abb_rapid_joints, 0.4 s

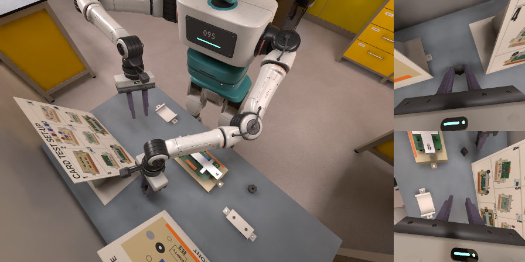R joints 107 43 -100 120 -96 75 19, 457 -128 144, 32 9 -94, 83 -51 24, 40. L joints 68 7 -57 56 -132 80 19, 672 57 41, 35 -13 -93, -34 -94 0, 32. Torso joints 372. Base. Camera 679 283 754, -40 -25 -88, -54 84 1
T_ROB_R: MoveAbsJ [106.7,42.7,-100.5,120.2,-96.5,75.4,18.8], vmax, fine, tool0;
T_ROB_R: g_MoveTo 39.6;
T_ROB_L: MoveAbsJ [67.9,7.4,-57.1,56.3,-132.2,79.6,19.0], vmax, fine, tool0;
T_ROB_L: g_MoveTo 32.0;
Set_torso [371.7];
Set_base [0.0,0.0,0.0];

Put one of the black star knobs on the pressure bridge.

T_ROB_R: MoveAbsJ [106.6,42.7,-100.6,120.3,-96.6,75.3,18.8], vmax, fine, tool0;
T_ROB_L: MoveAbsJ [64.5,16.7,-53.8,83.8,-128.8,93.0,23.5], vmax, fine, tool0;
T_ROB_L: g_MoveTo 27.2;
Set_torso [372.7];
Set_base [-0.1,0.0,0.0];
